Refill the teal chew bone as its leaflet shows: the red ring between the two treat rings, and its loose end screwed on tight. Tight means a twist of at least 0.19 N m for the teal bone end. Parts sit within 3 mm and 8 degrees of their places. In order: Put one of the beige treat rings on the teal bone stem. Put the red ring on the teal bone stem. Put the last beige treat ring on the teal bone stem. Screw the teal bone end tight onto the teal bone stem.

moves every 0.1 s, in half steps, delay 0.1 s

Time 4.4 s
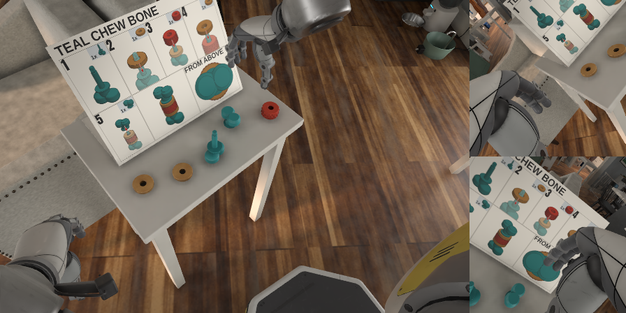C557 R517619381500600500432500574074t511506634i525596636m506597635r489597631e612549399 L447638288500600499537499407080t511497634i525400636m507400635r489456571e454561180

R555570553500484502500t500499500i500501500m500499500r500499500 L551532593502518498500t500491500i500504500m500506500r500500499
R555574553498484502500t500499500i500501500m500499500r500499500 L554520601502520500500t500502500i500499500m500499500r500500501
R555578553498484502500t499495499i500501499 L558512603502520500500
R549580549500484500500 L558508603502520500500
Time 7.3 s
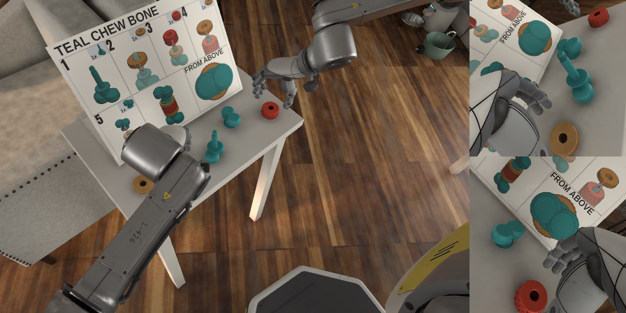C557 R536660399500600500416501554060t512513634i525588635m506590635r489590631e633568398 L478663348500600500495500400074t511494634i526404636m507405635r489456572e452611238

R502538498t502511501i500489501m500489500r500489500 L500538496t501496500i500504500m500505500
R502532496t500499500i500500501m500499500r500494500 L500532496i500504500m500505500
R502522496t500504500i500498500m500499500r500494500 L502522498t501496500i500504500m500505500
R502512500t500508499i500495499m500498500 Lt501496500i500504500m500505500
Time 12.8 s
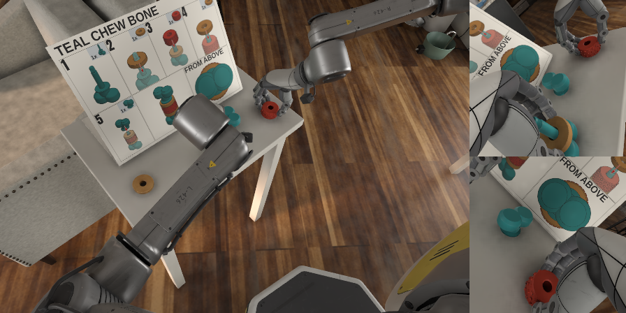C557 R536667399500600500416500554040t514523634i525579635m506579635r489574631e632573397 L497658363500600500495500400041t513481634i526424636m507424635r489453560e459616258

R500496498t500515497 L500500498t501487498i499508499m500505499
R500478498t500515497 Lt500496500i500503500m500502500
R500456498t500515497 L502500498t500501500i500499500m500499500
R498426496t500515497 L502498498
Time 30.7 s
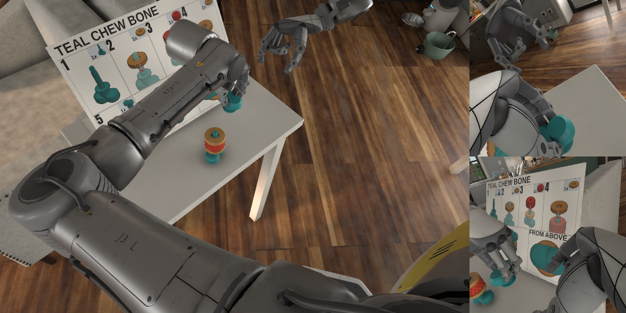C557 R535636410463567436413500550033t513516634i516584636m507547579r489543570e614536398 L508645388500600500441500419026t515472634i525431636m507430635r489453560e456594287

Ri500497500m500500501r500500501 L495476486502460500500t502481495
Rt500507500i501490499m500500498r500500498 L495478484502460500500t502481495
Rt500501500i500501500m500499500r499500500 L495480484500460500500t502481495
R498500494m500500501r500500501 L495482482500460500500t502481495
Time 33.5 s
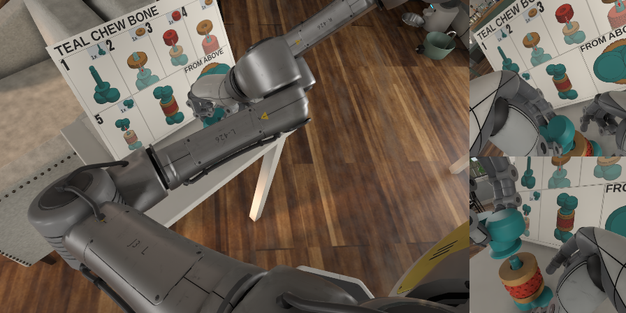C557 R501662369463567436413500550032t513517634i516585635m507547580r489544571e595564393 L497636363500600500590500456026t515472634i525431636m507430635r489453560e460599288

R500500496t500503500i500498500 L502500498t501481495
R497510488t501506500i500495500 L502506500t501481495e498494504
R491520479 L502512500500498500500t501481495m499508497e498490506
R489522475i500495500 L500514500500496500500t501481494
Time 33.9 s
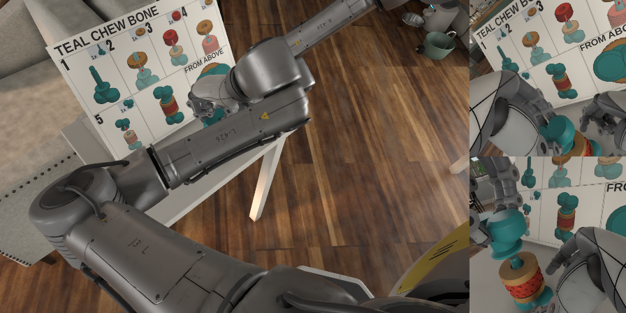C557 R501664367463567436413500550027t514521634i516582635m507547580r489544571e594567392 L497637363500600500590500456026t515472634i525431636m507430635r489453560e459598289

R489520477500500502500t500503500i500495500 L500512500500496500500t501481495i499509497
R493514482 L500510498t500481495
R497508490t501503500i500495500 L502508498t500481495
Rt501503500i500496500 L502506498t500481495
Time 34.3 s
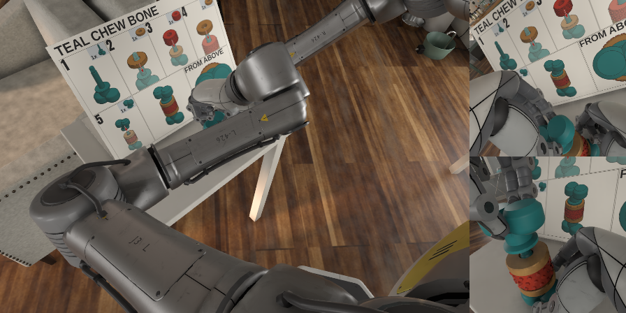C557 R498668364463567435413500550021t514525634i516577635m507547580r489544571e594571391 L497639363500600500591500458026t515472634i526430635m506430635r489453560e460599288

R500500496t501504500i500495500 L502506498t500481495
Ri500495500 Lt500481495
Rt501504500i500495500 Lt500481495
Ri500495500 L502498498500506500500t500481495
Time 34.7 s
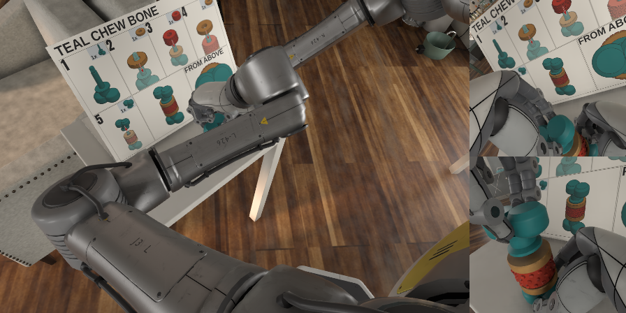C557 R498668363463567435413500550014t515528634i517571635m507547580r489544571e594571391 L497641363500600500591500458026t515472634i526430635m506430635r489453560e460599288

Rt499500500i500499500 L502498498500516500500t500481495
Rt500507499i501492498m500500499r500500499 L502498498500534500500t500481495
Rt501514496i502486495m500500496r500500497 L502500500500554500500t500481495e460464470
Rt502519495i503482494r500500497 L502500500500580500500t500481495
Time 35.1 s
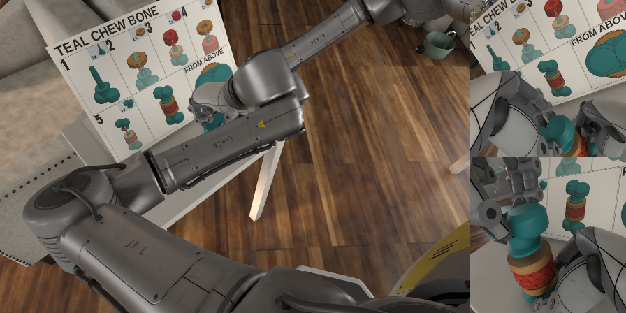C557 R498668363463567436413500550012t515529634i517569635m507547579r489544571e594571391 L498641363500600500582500443026t515472634i526430635m506430635r489453560e455595284

Rt502518494m500500497r500500497 L504500498500600498500t500481495
Rt502519494i503482494m500500497r500500497 L504500496500610498500t500481495e438432430
Rt501519495m500500497r500500497 L502500496500612498500t500481495
Rt501518495m500500497r500500497 L502500496500610496500t499481495
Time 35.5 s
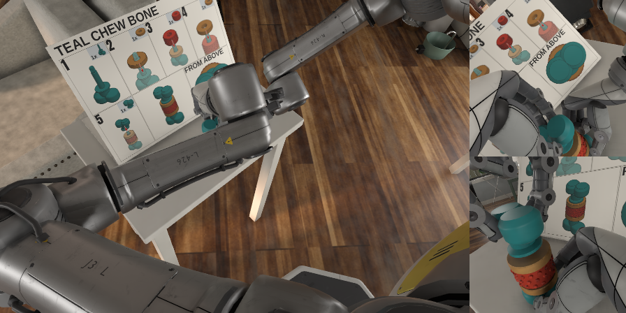C557 R498668363463567436413500550011t515530634i517568635m507547575r489544566e594572391 L498641363499600499525499403026t515472634i526431635m506430635r489453560e443582272

Rt501519495m500500497r500501497 L502500496500604496500t499481495e469412480
Rt501519495m500500497r500501497 L502500496500598496500t499481495
Rt501519495m500500497r500501497 L502500496500590496500t499481495
Rt501519494m500500497r500501498 L500500496500578496500t499481495
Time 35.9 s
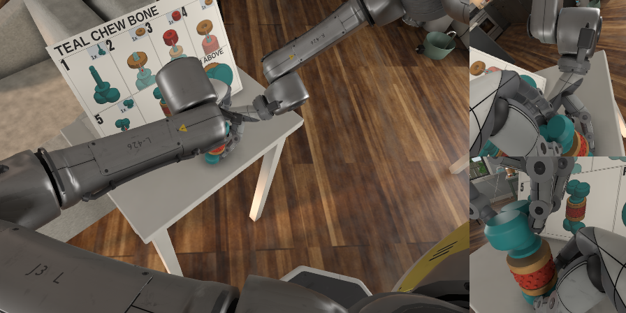C557 R498668363463567436413500550011t515530634i517567635m507547571r489545563e594572391 L499641363499600500454499411026t515472634i526430635m506430635r489453560e439562272

Rt501515496i502487496m500501497r500501498 L498500496500570498500t499481495
Rt501508498i501493498r500501499 L498500498498566500500t499481495
Rt501509498i501492498m500501499r500501499 L502500498498564500500t499481495
Rt500511497i501489497 L504500494498568500500t499481495
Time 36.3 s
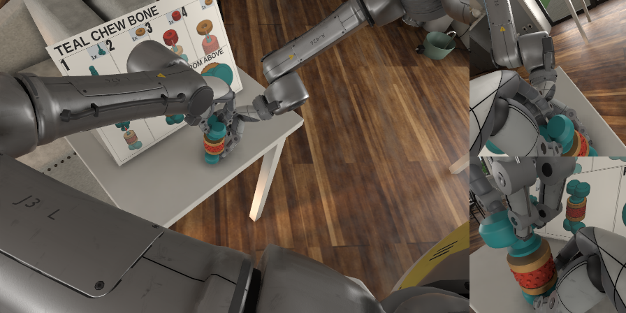C557 R498668363463567435413500550012t515530634i517569635m507548568r489546560e593571391 L498641363499600501417500445026t515472634i526430635m506430635r489453560e442549282

Rt501512497i502487496 L504500492498574498500t499481495
Rt500508498i501491498 L502498494498578498500t499481495i499509498
Rt500508498i501492498 L502500496498584500500t499481495e537540560
Rt500508498 L502500496498592502500t499481495
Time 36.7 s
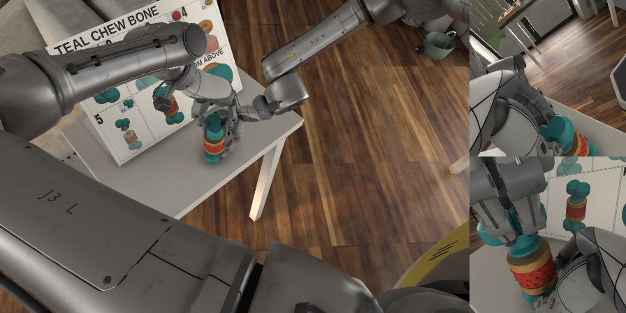C557 R498668363463567436413500550012t515530634i517569635m507548567r489546560e594571391 L498641362500600501400500494026t515472634i526430636m506430635r489453560e446558289

Rt500508498 L502500496496598502500t498481495e556520579
Rt500508498 L500500496496604502500t498481495
Rt500510497i501490497 L500498496498606502500t498481495e566512580
Rt501512497i502488496 L500498496498576502500t498481495
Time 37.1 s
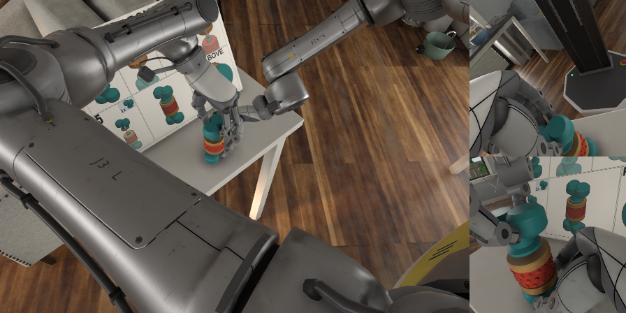C557 R498668363463567436413500550012t515530634i516569635m507548567r489546560e594571391 L498641362500600501421500561026t515472634i526430636m506430635r489453560e457561304

Rt500514497i502486496 L500498498498534502500t498481495
Rt501512497i502489497 Lt498481495
Rt500514496i502487496 Lt498481495
Rt500509498i501491498 Lt498481495
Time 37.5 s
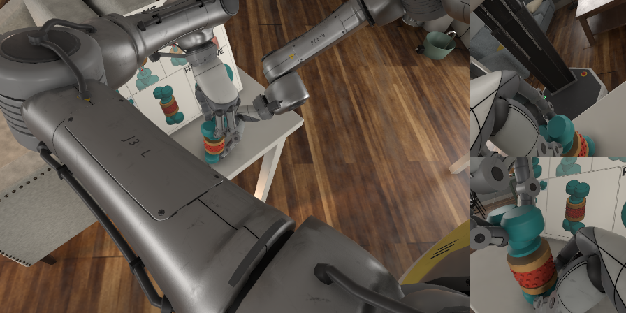C557 R498668363463567436413500550012t515531634i517569635m507548567r489546560e594571391 L498641361500600500438500578026t515472634i526430636m506430635r489453560e459561307

Rt500507498 Lt498481495
R502498498t500507498 L502500498t498481495
Rt500508498 L502500496t498481495
Rt500508498 Lt498481495
Rt500508498 Lt498481495
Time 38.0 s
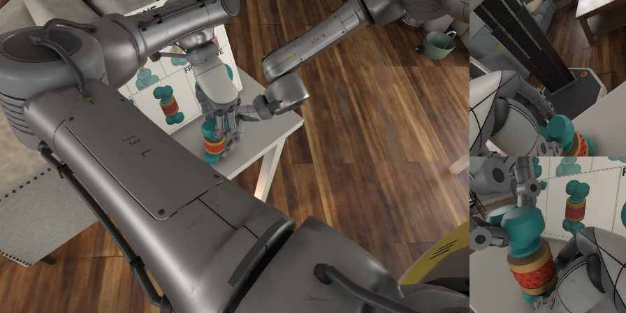C557 R498668363463567436413500550012t515530634i516569636m507548567r489546560e594571391 L498641361500600500438500578026t515472634i526430636m506430635r489453560e459561307

Rt500508498 Lt498481495
Rt500508498 Lt498481495
Rt500508498 Lt498489497i500505498m500505498
Rt500508498 L502498498t500498500i500501500m500501500
Rt499508498 L502492498t500501500i500499500m500499500
Rt499508498 L502486498502500502500
Rt499508498i501492498 L502476498506496504500i500499500m500499500
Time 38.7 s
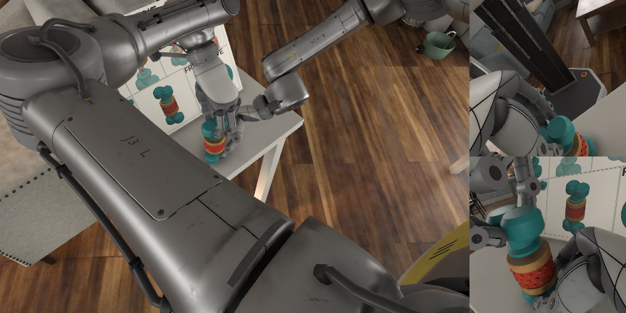C557 R498668363463567436413500550012t515530634i516568635m507548567r489546560e594571391 L498640361499600500437499578030t514475634i526429636m506428635r489453560e459560307

Rt499508498 L502464496514484507500t500500499i500499500m500499500
R502498498t499508498 L502460494516462507500t500503500i500496500m500496500e464466462
Rt499508498 L504474496512426501500t499507500i500491500m500492500r500502504e455476445
Rt499508498 L504490500508398492500t499507500i500490499m500491500r500501505e448488429
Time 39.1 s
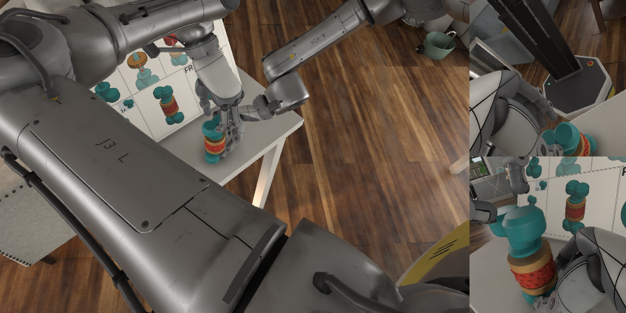C557 R498668363463567436413500550012t515530634i516568636m507548567r489546560e594571391 L499634361494599508418490557037t514477634i526424636m506424635r489454561e452554299

Rt499508498 L502498500507386488500t499504500r500501506e445494415
Rt499508498 L502498500507388488500t500501500i500498500r500501506
Rt499508498 L500498500509398490500e462480432
Rt499508498 L500500500508406492500r500501504e477458451
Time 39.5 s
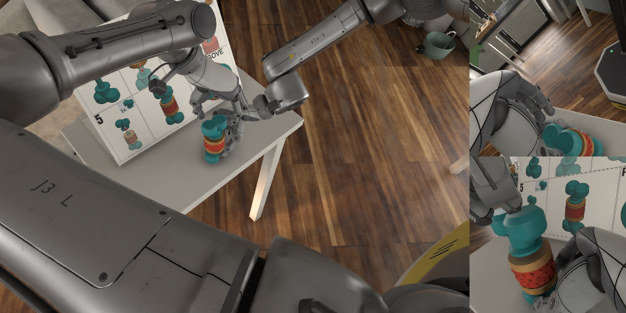C557 R498668363463567436413500550012t515530634i516568636m507548567r489546560e594571391 L499634362493600507402495482047t513481634i526418636m506418635r489456569e443550283

Rt499508498 L502498502508414492500r500501502e482470459
Rt499508498 L506498500507422490500e479532451
Rt499508498 L506500498507426490500
Rt499508498 L502502498508418492500
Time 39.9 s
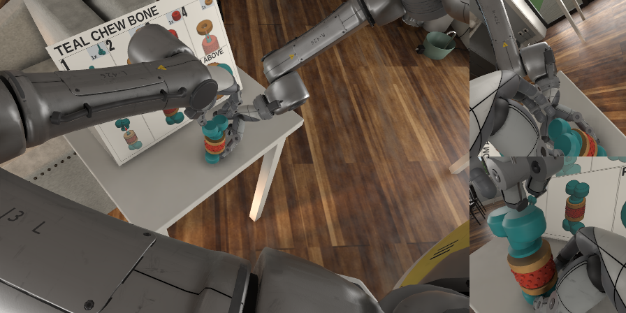C557 R498668363463567436413500550012t515530634i516568636m507548567r489546560e594571391 L499634362494600506428500431047t513481634i526418636m506418635r489456571e438553273

R502498498t499509498i502491497 L502500500508404492500
Rt499508498 L500500502508392492500
Rt499508498i501492498 L500498504510384493500
Rt499508498 L500498504510384493500
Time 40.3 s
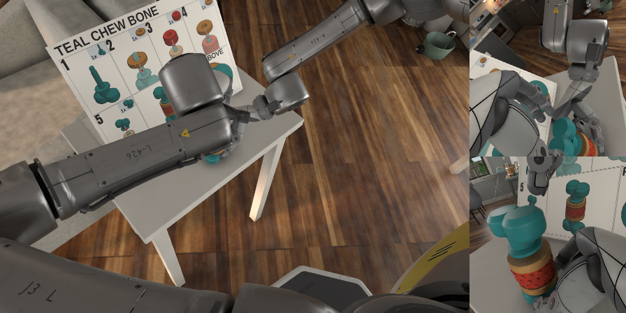C557 R498668363463567436413500550012t515530634i517568635m507548567r489546560e594571391 L498633363495600507493507400047t513481634i526418636m506418635r489456571e440579267

Rt499508498 L500500502508384492500e557596557
Rt499508498 L500500500500402494500
Rt499508498 L500502502488434493500
Rt499508498 L500504502484464493500
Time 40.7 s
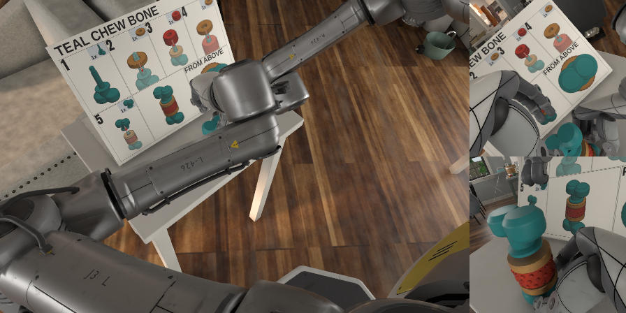C557 R498668363463567435413500550012t515530634i516568635m507548567r489546560e594571391 L498634363499600504558504418047t513481634i526418636m506418635r489456571e450593277

Rt499508498
Rt499508498
Rt499508498
Rt499508498
Rt499508498 L502508498500498500500t501497500i500504500m500503500
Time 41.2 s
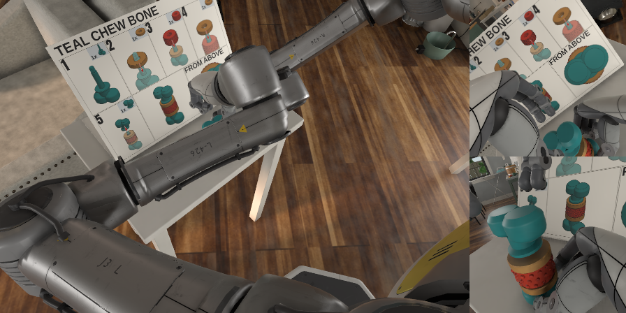C557 R498668363463567436413500550012t515530634i516568635m507548567r489546560e594571391 L498634363500600500562500422047t513481634i526418636m506418635r489456571e452594280

Rt499508498 L502522496500496500500t501495500i500506500m500505500
Rt499508498 L502530496500494500500i500506500m500505500
Rt499508498 L502530498t501496500i500506500m500505500
Rt498508498 L502522498t501497500i500506500m500505500
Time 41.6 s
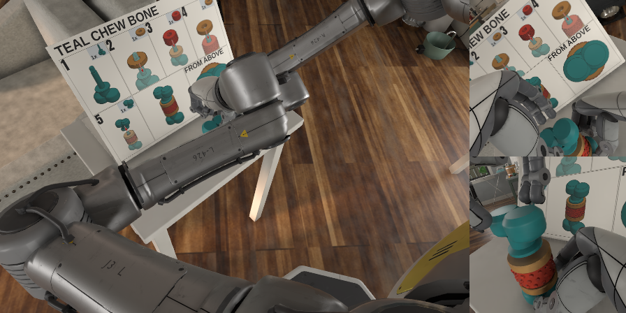C557 R498668363463567436413500550012t515530634i516568635m507548567r489546560e594571391 L498639363500600500565500424037t514476634i526424636m506423635r489456571e453597279

Rt498508498 Lt500497500i500506500m500505500
Rt498508498 Lt501497500i500501500m500505500
Rt498508498 Lt501496500m500505500
Rt498508498 Li499505499m500502499
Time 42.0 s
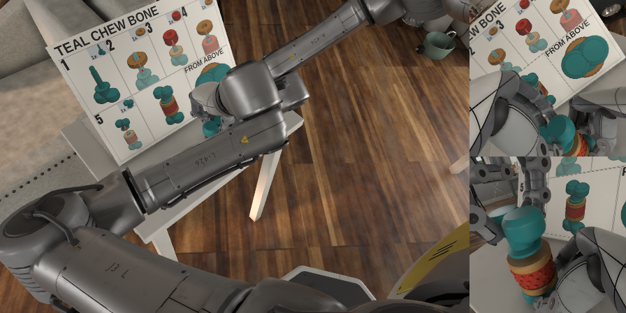C557 R498668363463567436413500550012t515530634i516568635m507548567r489546560e594571391 L498641363500600500565500424029t515474634i526428636m507428636r489456571e453598278

Rt498508498 L502498498500504500500t501485497i498511498m500507497r500500498
Rt498508498 L502500498500518500500t502475493i498515496m500512495r500500497e488484493
Rt498509498 L502500498500538500500t502472491i498514495m500513495r500500497
Rt498509498 L502498498500562500500t503471491i498516495m499514495r500500497
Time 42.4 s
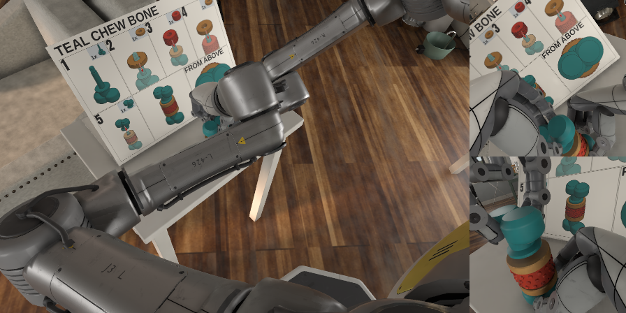C557 R498668363463567436413500550012t515530634i516568635m507548567r489546560e594572391 L498641363500600500554500416025t515472634i526431636m507429635r489456568e451595276

Rt498509498 L502498498500588500500t503472491r500500497e453440451
Rt498509498 L504500498500604500500t502472490r500500497
Rt498509498 L502500496500606498500t502472490r500499497
Rt498509498 L502500496498602496500t502472490r500499497
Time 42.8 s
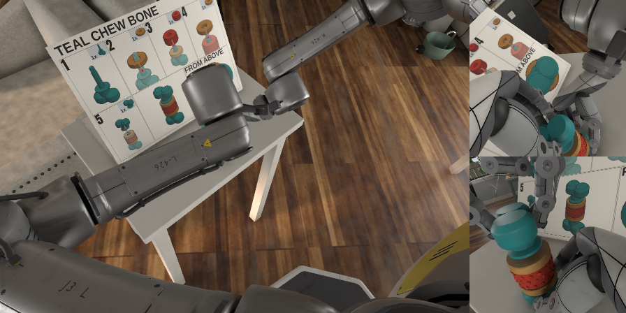C557 R498668363463567436413500550013t515530634i516568635m507548567r489546560e594571391 L499641363498600500489499401025t515471634i526431636m506430635r489456564e442581268

Rt498509498 L500500496498596496500t502472491r500499497
Rt498509498 L500500496500588496500t502472491
Rt498509498 L498500496500578498500t502472491r500499498
Rt499511497i502490497 L498500498498574500500t502472491
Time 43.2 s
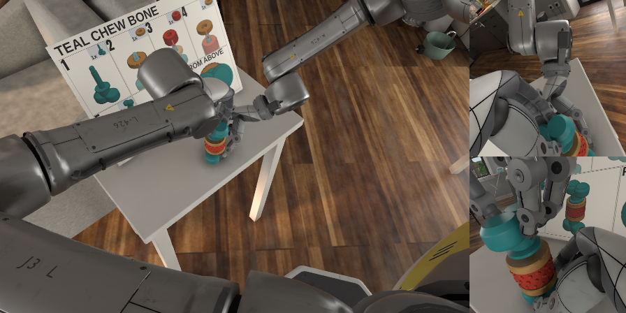C557 R498668363463567436413500550012t515530634i516568635m507548567r489546560e594571391 L499641363499600500432500427025t515471634i526431636m506430635r489455561e439561273

Rt499513497i502488497 L500500498498570500500t502472491r499498499
Rt499514496i502486496 L502498496498570500500t502472491
Rt499516496i502484495 L502498496498572498500t502472491
Rt499517495i503482494 L502498496498578498500t502472491
